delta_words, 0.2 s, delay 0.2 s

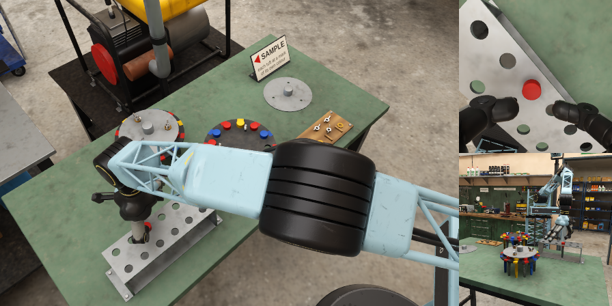R -224 886 428, 1 100 1, -1 -1 100, 36, tips 0 -31 158, 30 125 157, 0 29 160, -30 123 159. Base. Camera 1036, 0 80 59, 100 0 0

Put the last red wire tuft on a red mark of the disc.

R left 6 down 1 near 5 tipaway 0 close 1t500499500i500500500m500500499r500502498 B500500500
